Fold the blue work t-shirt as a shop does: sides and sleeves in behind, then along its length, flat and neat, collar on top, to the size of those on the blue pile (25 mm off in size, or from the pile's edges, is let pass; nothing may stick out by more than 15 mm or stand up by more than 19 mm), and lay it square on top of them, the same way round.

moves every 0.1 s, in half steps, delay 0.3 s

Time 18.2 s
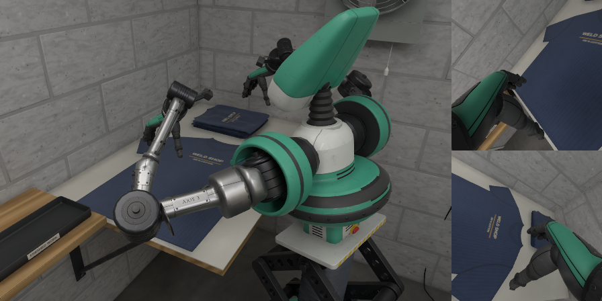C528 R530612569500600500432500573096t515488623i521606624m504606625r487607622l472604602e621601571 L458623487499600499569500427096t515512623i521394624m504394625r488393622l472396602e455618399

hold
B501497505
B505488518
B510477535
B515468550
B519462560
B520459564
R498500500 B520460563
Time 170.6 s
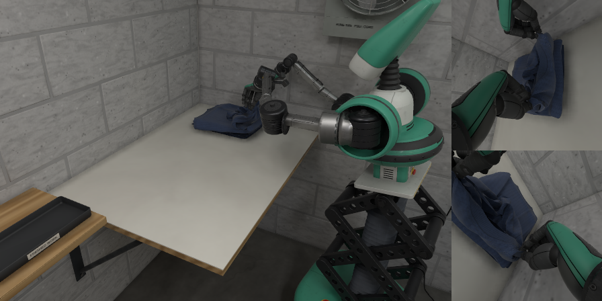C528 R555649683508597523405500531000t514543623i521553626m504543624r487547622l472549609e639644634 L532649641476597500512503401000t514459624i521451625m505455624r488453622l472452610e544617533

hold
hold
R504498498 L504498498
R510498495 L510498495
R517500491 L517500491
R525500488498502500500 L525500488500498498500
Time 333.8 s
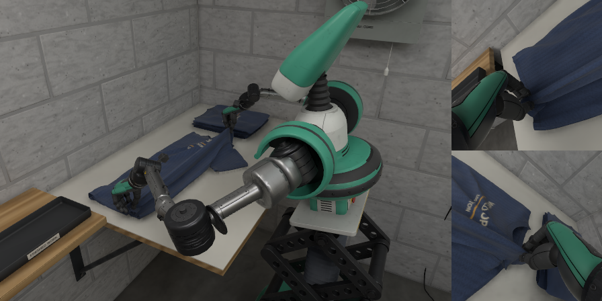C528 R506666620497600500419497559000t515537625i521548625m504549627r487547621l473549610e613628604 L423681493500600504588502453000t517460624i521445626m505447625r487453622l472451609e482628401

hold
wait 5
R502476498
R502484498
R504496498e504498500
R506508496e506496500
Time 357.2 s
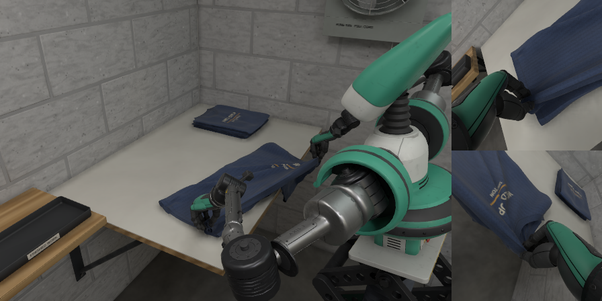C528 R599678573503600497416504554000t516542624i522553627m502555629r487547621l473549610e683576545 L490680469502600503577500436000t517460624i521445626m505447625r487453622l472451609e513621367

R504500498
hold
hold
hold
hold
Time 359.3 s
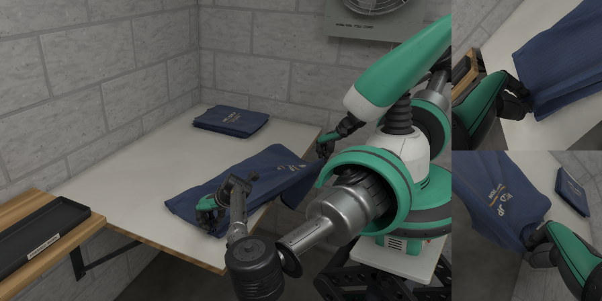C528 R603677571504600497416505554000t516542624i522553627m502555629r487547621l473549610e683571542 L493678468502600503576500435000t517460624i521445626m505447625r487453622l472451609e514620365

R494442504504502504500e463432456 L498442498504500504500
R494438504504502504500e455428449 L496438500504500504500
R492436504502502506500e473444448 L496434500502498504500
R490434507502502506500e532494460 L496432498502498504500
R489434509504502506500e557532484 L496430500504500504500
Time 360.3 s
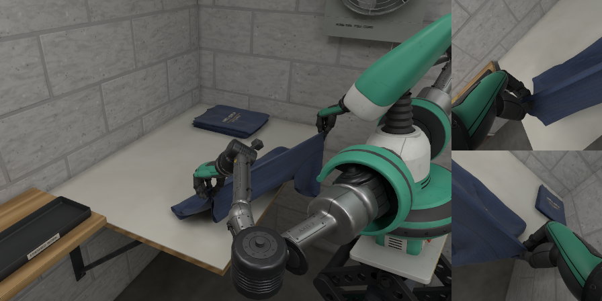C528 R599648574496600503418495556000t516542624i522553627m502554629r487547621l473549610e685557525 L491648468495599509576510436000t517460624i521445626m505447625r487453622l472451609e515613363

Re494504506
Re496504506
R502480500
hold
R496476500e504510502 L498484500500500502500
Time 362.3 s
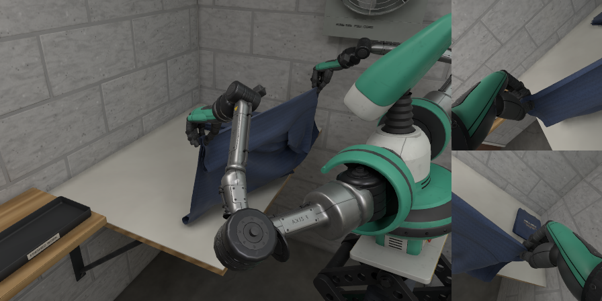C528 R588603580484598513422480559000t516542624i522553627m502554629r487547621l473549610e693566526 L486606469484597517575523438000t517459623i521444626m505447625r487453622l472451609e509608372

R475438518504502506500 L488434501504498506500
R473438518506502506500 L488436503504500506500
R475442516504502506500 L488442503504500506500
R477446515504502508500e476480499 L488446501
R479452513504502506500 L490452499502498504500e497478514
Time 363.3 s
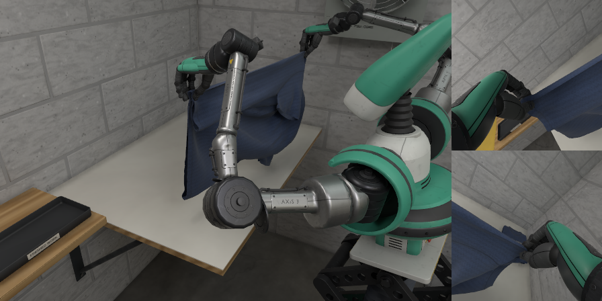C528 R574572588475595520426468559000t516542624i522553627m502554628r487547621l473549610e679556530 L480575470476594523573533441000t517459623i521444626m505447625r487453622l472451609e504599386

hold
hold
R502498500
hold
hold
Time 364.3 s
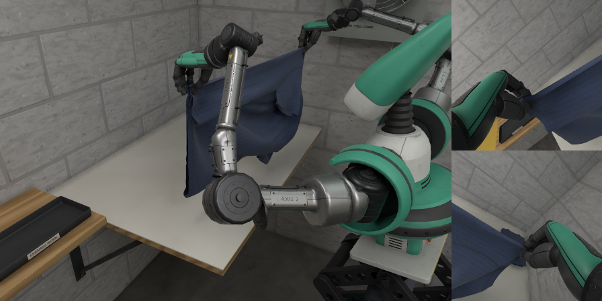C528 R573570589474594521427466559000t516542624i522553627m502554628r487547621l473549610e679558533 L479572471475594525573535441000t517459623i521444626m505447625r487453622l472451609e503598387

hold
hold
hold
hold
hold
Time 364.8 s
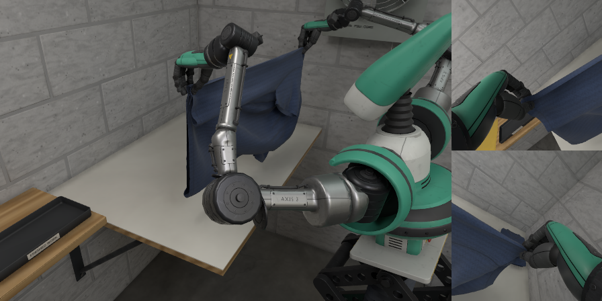C528 R573570589473594521427466559000t516542624i522553626m502554628r487547621l473549610e679558533 L479572471475594525573535441000t517459623i521444626m505447625r487453622l472451609e503598387

hold
hold
hold
hold
hold
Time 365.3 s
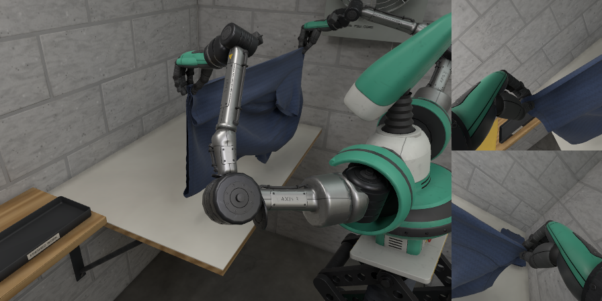C528 R573570589474594521427466559000t516542624i522553626m502554628r487547621l473549610e679558533 L479572471475594525573535441000t517459623i521444626m505447625r487453622l472451609e503598387

hold
hold
hold
hold
hold
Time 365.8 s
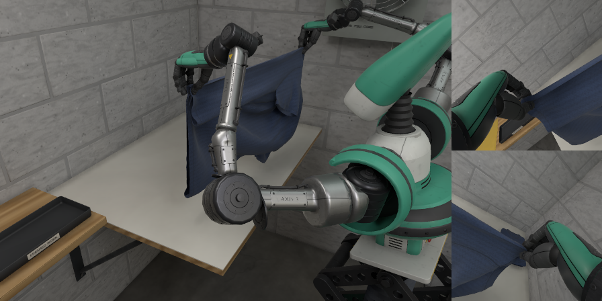C528 R573570589474594521427466559000t516542624i522553626m502554628r487547621l473549610e679558533 L479572471475594525573535441000t517459623i521444626m505447625r487453622l472451609e503598387

hold
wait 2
B504499502
B510497505
B517496509
B522495512
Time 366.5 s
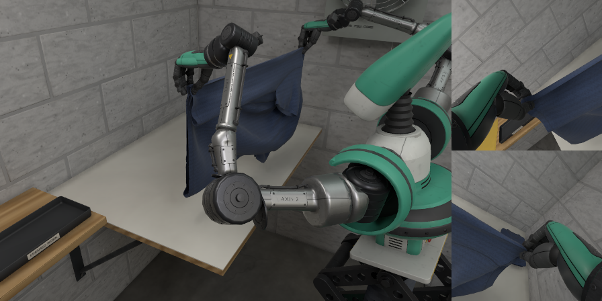C528 R573570589473594521427466559000t516542624i522553626m502554628r487547621l473549610e679558533 L479572471475594525573535441000t517459623i521444626m505447625r487453622l472451609e503598387

B528493514
B532492516
B535491518
B538491520
B540490521
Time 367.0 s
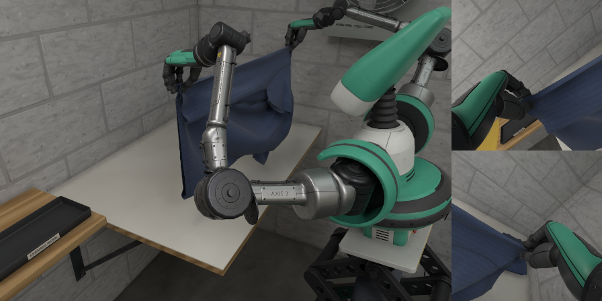C528 R560569596473594520424466556000t516542624i522553626m502554628r487547621l473549610e669558543 L471572474474594524575535444000t517459623i521444626m505447626r487453622l472451609e499598391

B540490520
B540490520
B539491520
B536491519
B532492516
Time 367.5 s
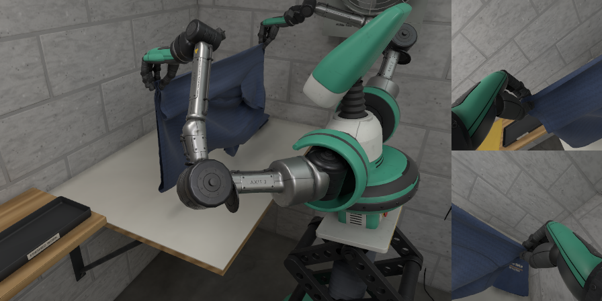C528 R535570608471594518420466550000t516542624i522553626m502554628r487547621l473549610e649558563 L455572480473594522579535450000t517459623i521444626m505447626r487453622l472451609e490598399

B527493514
B522494512
B517496509
B511497505
hold
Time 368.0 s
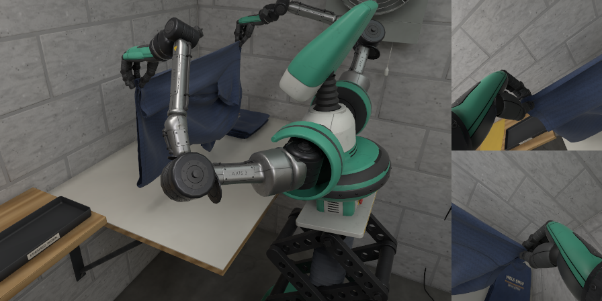C528 R513570617470594516417466545000t516542624i522553626m502554628r487547621l473549610e629558579 L442572484472594520582535455000t517459623i521444626m505447626r487453622l472451609e482598406

hold
L506496496
hold
hold
hold
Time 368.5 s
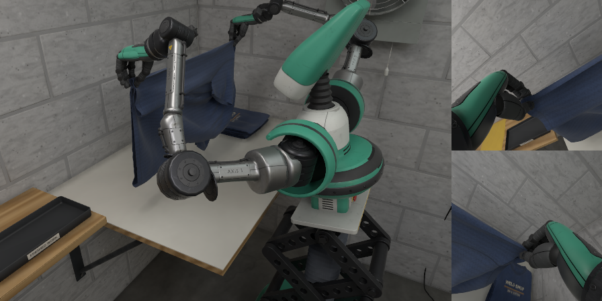C528 R509570619470594516417466544000t516542624i522553627m502554628r487547621l473549610e623558584 L439572485471594520583535456000t517459623i521444626m505447626r487453622l472451609e479598407

hold
hold
hold
hold
R502480498
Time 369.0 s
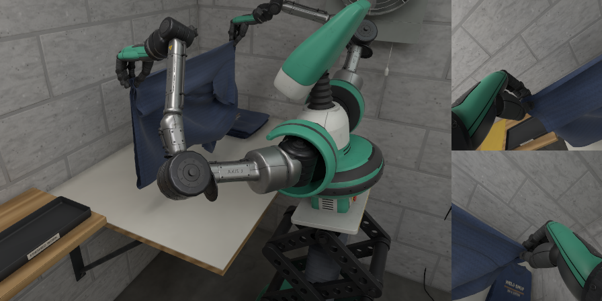C528 R509570619470594516417466544000t516542624i522553626m502554628r487547621l473549610e623558584 L439572485471594520583535456000t517459623i521444626m505447626r487453622l472451609e479598407

hold
R502492500
hold
hold
hold
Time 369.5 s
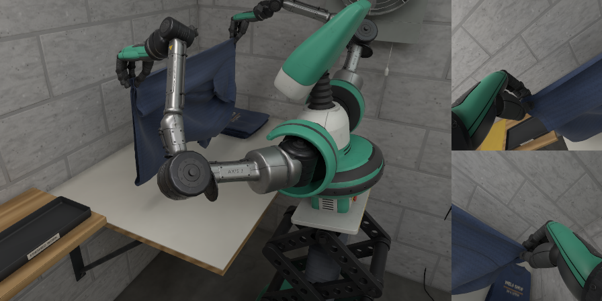C528 R509567618470594516417466544000t516542624i522553626m502554628r487547621l473549610e623557583 L439572484471594520583535456000t517459623i521444626m505447626r487453622l472451609e479598407

hold
hold
hold
hold
hold
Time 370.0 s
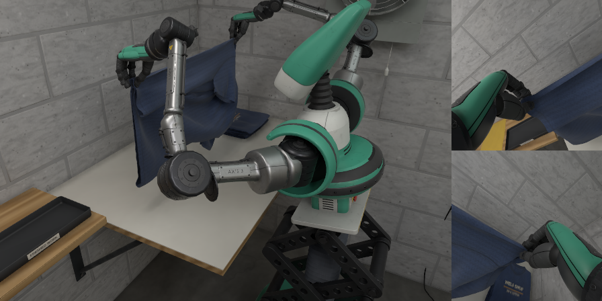C528 R509567618470594516417466544000t516542624i522553626m502554628r487547621l473549610e623557583 L439572484471594520583535456000t517459623i521444626m505447626r487453622l472451609e479598407

hold
hold
hold
hold
hold
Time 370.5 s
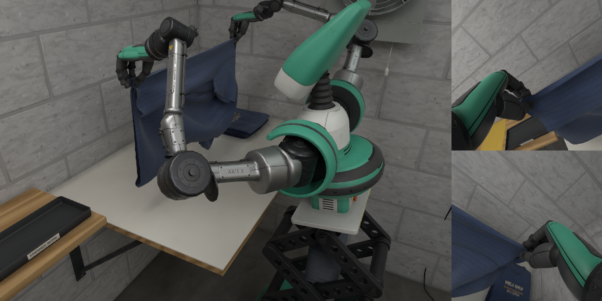C528 R509567618470594516417466544000t516542624i522553626m502554628r487547621l473549610e623557583 L439572484471594520583535456000t517459623i521444626m505447626r487453622l472451609e479598407

hold
hold
hold
hold
hold
hold
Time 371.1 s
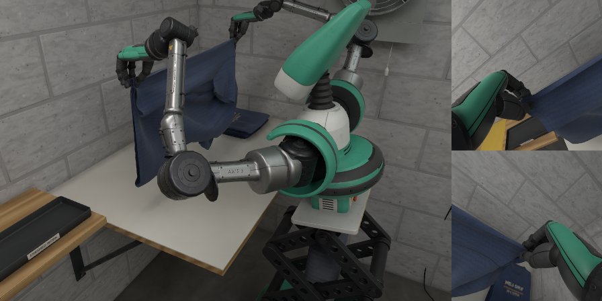C528 R509567618470594516417466544000t516542624i522553626m502554628r487547621l473549610e623557583 L439572484471594520583535456000t517459623i521444626m505447626r487453622l472451609e479598407

R504504498 L502502498
R508510498 L506506498
R512516495500500498500 L508512496498500498500
R514524493498500496500 L510518493498500496500
R514532493 L510522493498500496500
R512538493498500496500 L508526494498500496500
R504538498 L502528498498500496500
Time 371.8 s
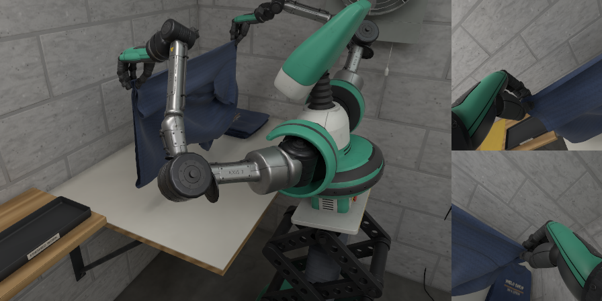C528 R510570618471594516417466544000t516542624i522553626m502554628r487547621l473549610e625558583 L440573484472594519583534456000t517459623i521444626m505447626r487453622l472451609e480599406

R496538502498500498500e502506506 L494530500
R487536509498500498500e492500506 L486530507498500498500
R479534511e482496507 L479528511
R471530516500500498500e475494510 L469528516500500498500
R467530518500500498500e467492510 L463528516500500498500
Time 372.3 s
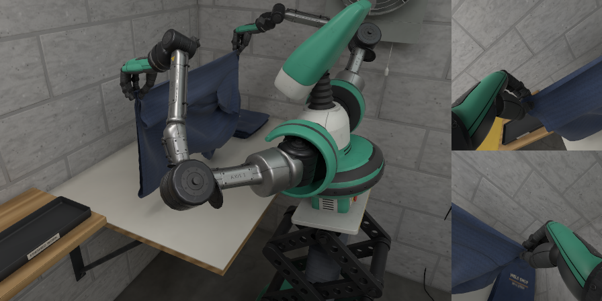C528 R512579617473595514416469545000t516542624i522553627m502554628r487547621l473549610e627561585 L441581483474595517584531455000t517459623i521444626m505447626r487453622l472451609e481602403

R463530520500500498500e463492510 L461528518498500498500
R461528522500500498500e457492513 L459528521498500498500
R459526523e455492513 L459528523
R459526523498500498500e453494513 L459526521500498498500
R461528522e455498511 L461526520
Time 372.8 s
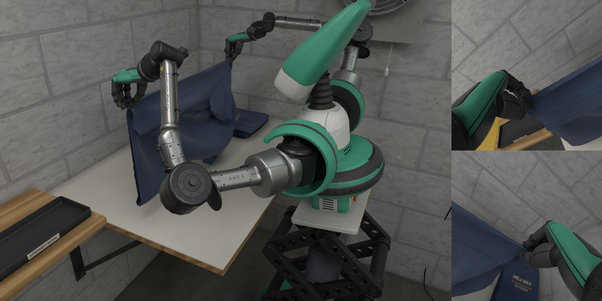C528 R504589621475596513415472545000t516542624i522553627m502554628r487547621l473549610e620559587 L433589487477596516585528455000t517459623i521444626m505447626r487453622l472451609e480604405

R463528522e457500511 L463528518
R465528520500500500500e459502513 L465528518500500500500
R467528518e461510516 L467528516498500498500
R469528516500498500500e463518520 L469528516
R469530518500500498500e463518518 L469530516
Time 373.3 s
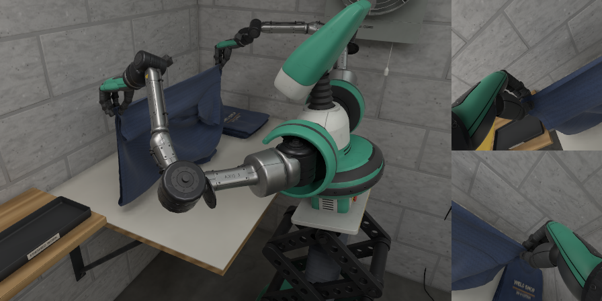C528 R493597627478597512415475545000t516542624i522553627m502554628r487547621l473549610e608558590 L422597493479596515585526455000t517459623i521444626m505447626r487453622l472451609e477607410

R469528518e461510512 L469528516500500500500
R469530516500500500500e461510510 L469528514500500498500
R469528516e461516514 L469526514500500498500
R469530518498500500500e461522518 L467528516
R469528518498500498500 L467530518498500500500
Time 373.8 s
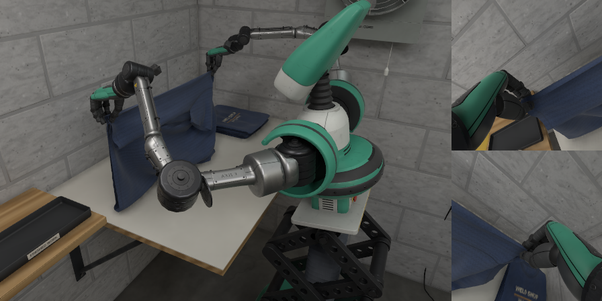C528 R484605632480597511414477546000t516542624i522553627m502554628r487547621l473549610e598561594 L413605498480597514586524454000t517459623i521444626m505447626r487453622l472451609e475609415

R469530518 L469530518
R467528518e461524512 L469528514500498498500
R467528518500500500500e459532517 L469528514
R469530518 L469528516500500500500
R469528516500500500500 L469528516498500500500
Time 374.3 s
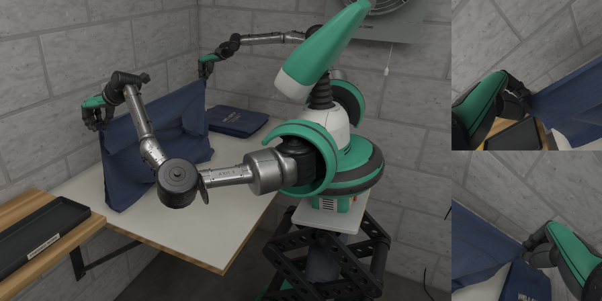C528 R476614636481598510414479546000t516542624i522553627m502554628r487547621l473549610e588565597 L405613503482598513586522454000t517459623i521444626m505447626r487453622l472451609e473611421

R471526516500500498500 L471528514498500498500
R473524514e467536512 L473526512
R477520511e473534512 L477522511
R483518513500500500500e476524505 L483516509
R488510507e482512501 L488510505
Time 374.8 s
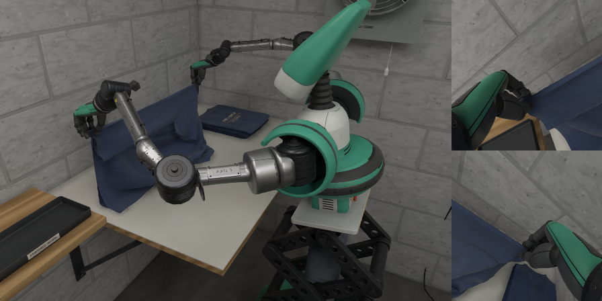C528 R467622640483598509413480546000t516542624i522553627m502554628r487547621l473549610e577572599 L396621507484598512587520454000t517459623i521444626m505447626r487453622l472451609e472613428

R494504504e488506501 L492506502500500500500
R498500502e492502500
Re496500500
hold
hold
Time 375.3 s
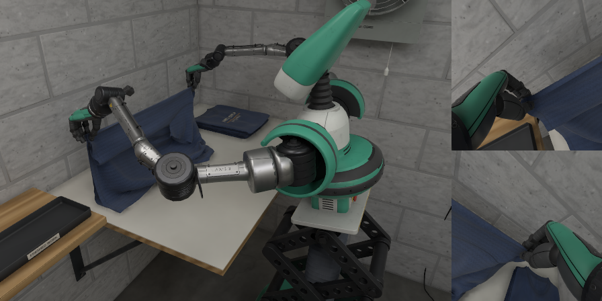C528 R463626643484598509413481546000t516542624i522553627m502554628r487547621l473549610e572578600 L392626509485598512587519454000t517459623i521444626m505447626r487453622l472451609e471614432

hold
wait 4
R492512504498500500500 L490508505
R485524509498500498500 L482518507498500498500
R479532509 L479524511
R481530511500500498500 L481522511500500498500
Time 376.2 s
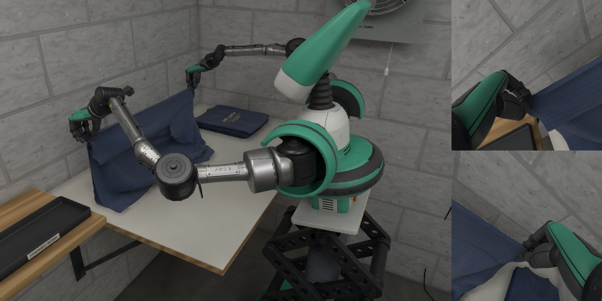C528 R462626643483598509413481546000t516542624i522553627m502554628r487547621l473549610e572578600 L391626509484598512587519454000t517459623i521444626m505447626r487453622l472451609e471614432

R492522504 L492516502
R508514498500500500500 L508512496
R519514491500500500500 L519516489498498500500
R525522486498500498500 L525522486498500498500
R529532486 L527530484
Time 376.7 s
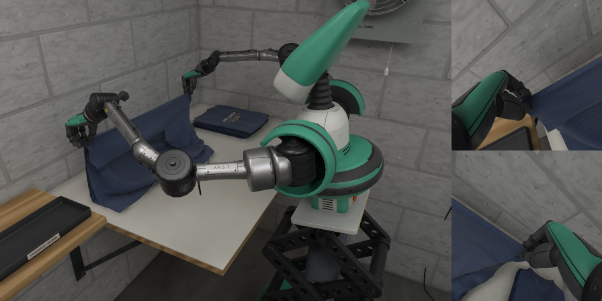C528 R458634645485599508413483546000t516542624i522553627m502554628r487547621l473549610e565583600 L387632512486598511587517454000t517459623i521444626m505447626r487453622l472451609e471614437

R531534484498500498500e522492507 L529534484500500496500e508512461
R533534484e524486505 L531534482
R533532484498500498500 L531532482498500496500
R533534484498500496500 L533534482
R533536484 L531536482498500496500
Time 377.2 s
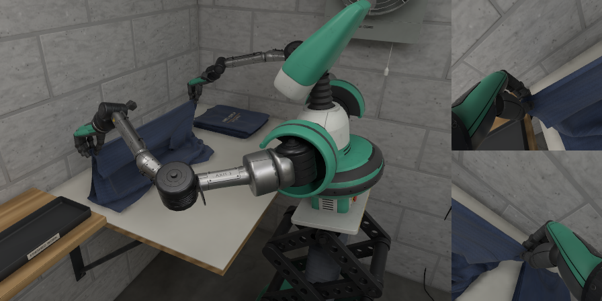C528 R465642641486599507413485546000t516542624i522553627m502554628r487547621l473549610e572581601 L394639508488599510587516454000t517459623i521444626m505447626r487453622l472451609e472618429

R533534484 L531536482
R533534484498500496500 L531534482500500496500
R533534482 L531534482
R533534484 L531534482498500496500
R531532484498500498500e508508507 L531534482
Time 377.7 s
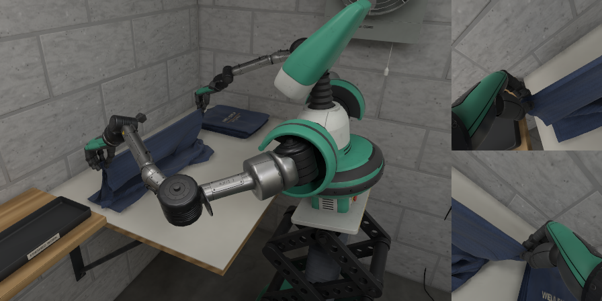C528 R474651637488599506412487546000t516542624i522553627m502554628r487547621l473549610e578578602 L403649503490599509588513454000t517459623i521444626m505447626r487453622l472451609e475622419

R529532484498500496500e513516511 L531534484498500496500
R529532484498500496500e515516511 L531534484
R529530484 L529532484498500496500
R529530484498500496500 L529534482
R529530484 L531534482498500496500
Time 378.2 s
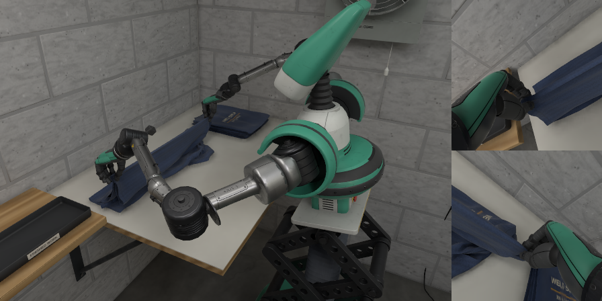C528 R482660633491600505412490547000t516542624i522553627m502554628r487547621l473549610e583579604 L412658499493599508588510454000t517459623i521444626m505447626r487453622l472451609e479625411

R529530486498500496500 L531534482
R529530486 L529534482500500496500
R527530486498500496500 L529534484498500496500
R527530484 L529534484498500496500
R529532484498500496500 L531534484498500496500
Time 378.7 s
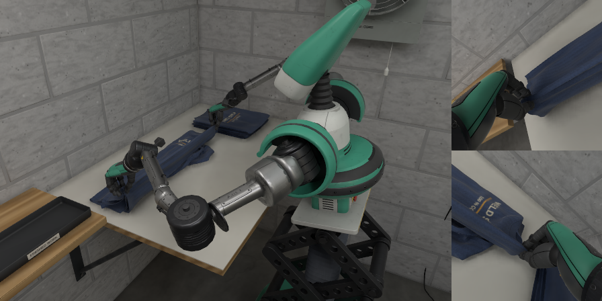C528 R490669629494600503412493547000t516542624i522553627m502554628r487547621l473549610e587580605 L420667494495600506588507454000t517459623i521444626m505447626r487453622l472451609e483627405

R529532484 L531534482498500496500
R527530486498500496500 L529532482498500496500
R527528486 L529532482498500496500
R527522484498500496500 L529526484498500496500
R527514486 L529516484
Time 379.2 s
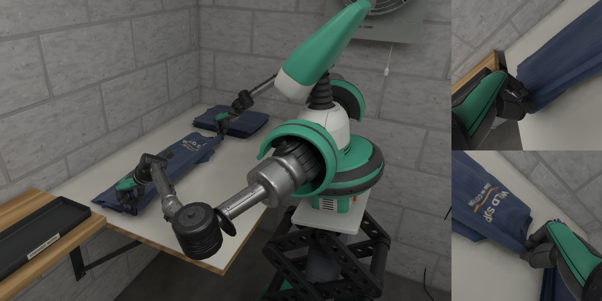C528 R497677625497600502412496547000t516542624i522553627m502553628r487547621l473549610e591584607 L428677490498600504588504453000t517459623i521444626m505447626r487453622l472451609e486627399

R521506491 L523508487500500496500
R514502493500500498500 L515502491
R506500496
L502500498498500500500
hold
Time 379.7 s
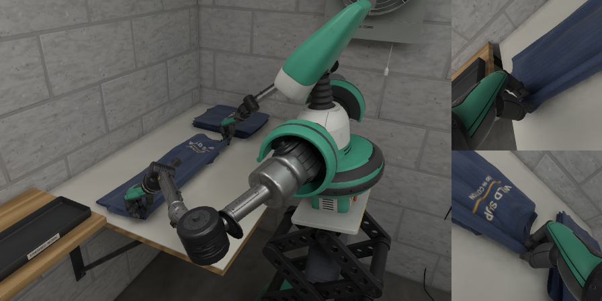C528 R504682621499600500412499547000t516542624i522553627m502553628r487547621l473549610e596587608 L435682486501600504589501454000t517459623i521444626m505447626r487453622l472451609e490627395

hold
hold
R504494498
R508510496t504531483i497479491m502488493r500505502l498505501
R512508495t500502497i499502499m501510499r499519503l496519502
R514494495t499473501i499525500m501528500r498534502l498529501
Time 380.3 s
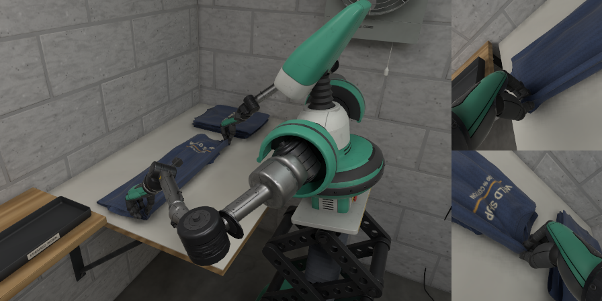C528 R504682621500600500412500547000t516542624i522553627m502553628r487547621l473549610e597586608 L436682486501600503588500453000t517459623i521444626m505447626r487453622l472451609e490626394

R514486493t499467500i499529499m502527498r499531499l501530499
R512488493t499466500i499526498r501519498l502518498
R510492493t500484499i500514498m501510497r502508498l502511498
R510494493t500496499i500505499m500505499l502505499
R512494493t500501500m500503500
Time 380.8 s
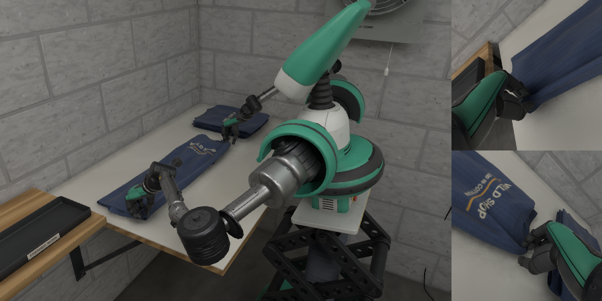C528 R507681620500600501412500547035t515524625i521572627m503575628r486577624l470576611e600587608 L436682486501600503588500453000t517459624i521444626m505447626r487453622l472451609e490626394

R512496493
R510496495
R510496497
R506492500
R504492502
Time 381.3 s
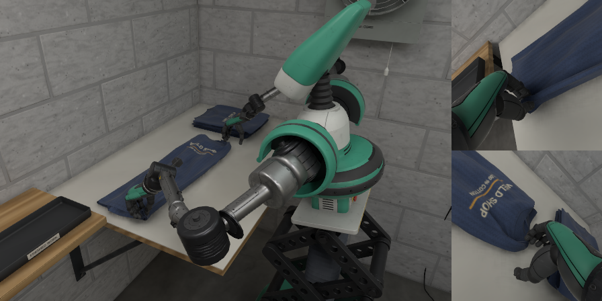C528 R510680618500600500412499547061t515509624i521585625m504584625r487585622l473587609e605588608 L436682486501600503588500453000t517459624i521444626m505447626r487453622l472451609e490626394

R502490504
R502486506
R500482508
R501480510
R497478510
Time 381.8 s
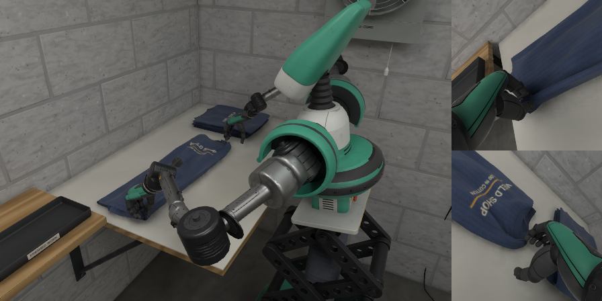C528 R511678618500600500412500547061t515509624i521585625m504584625r487585622l473587609e607588607 L436682486501600503588500453000t517459624i521444626m505447626r487453622l472451609e490626394

R497478512
R497480512
R496484508
R496490504
hold
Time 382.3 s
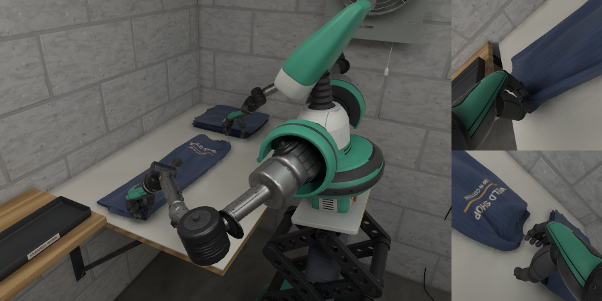C528 R511673621500600501412499547061t515509624i521585625m504584625r488585622l473587609e609585606 L436682486501600503588500453000t517459624i521444626m505447626r487453622l472451609e490626394

hold
R496502504t500504500i500496500m500497500r500497500l500498500
R488504507t500506500i500494500m500495500r500495500l500492500
R480506507t500506500m500495500l500496500
R475508510t500505500i500495500m500495500r500495500l500497500
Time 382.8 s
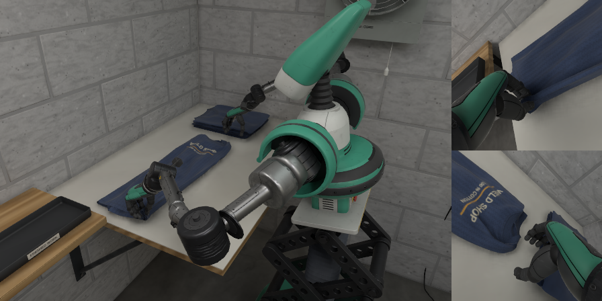C528 R510671622500600500412500547061t515509624i521585625m504584625r487585622l473587609e608584606 L436682486501600503588500453000t517459624i521444626m505447626r487453622l472451609e490626394

R471508512t500504500i500496500m500495500r500495500l500497500
R471508512500500500500i500499500m500499500
R473508512t501515498i500493499m500496499
R475508512t500501500i500500501m500499500
R479506509t501511498i500494499m500495499
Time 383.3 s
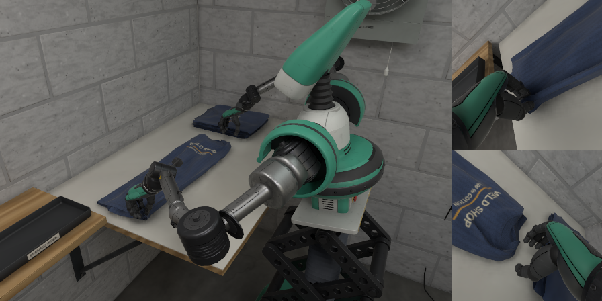C528 R505672625500600500412500547046t515516624i521577625m504577625r488578622l473581610e601583607 L436682486501600503588500453000t517459624i521444626m505447626r487453622l472451609e490626394

R484504507t499494501i500502501m500500501
hold
hold
Rm500501500
R500500500
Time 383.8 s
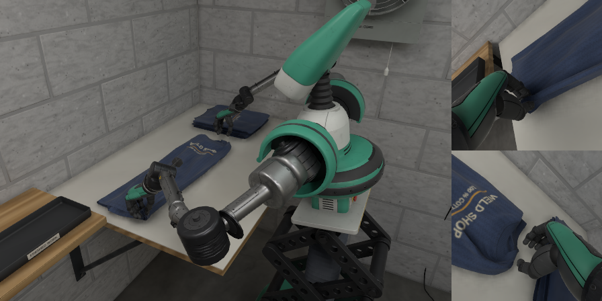C528 R498675627500600500412500547032t516526623i521572625m504573625r488576622l473578610e592582607 L436682486501600503588500453000t517459624i521444626m505447626r487453622l472451609e490626394

Rt500503500i500497500m500496500r500497500l500499500
R498504500t500505500i500494500m500495500r500494500l500497500
R494508500m500495500l500497500
R492514498t500504500i500495500m500495500r500495500l500496500
R492516496t501503499m500498499l500494500
